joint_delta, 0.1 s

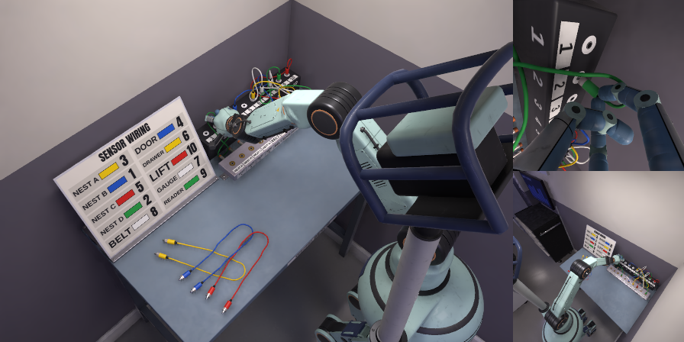R joints -6 41 91 -128 21 142, 736 14 124, 80 -19 -57, 55 -15 82, 15, tips 0 28 102, 9 4 143, -7 4 143. Torso joints 287. Base. Camera -89 673 1240, 41 -43 -80, -72 -70 0

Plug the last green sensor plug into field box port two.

R500509498492501509486t500500500i485495492m515494491
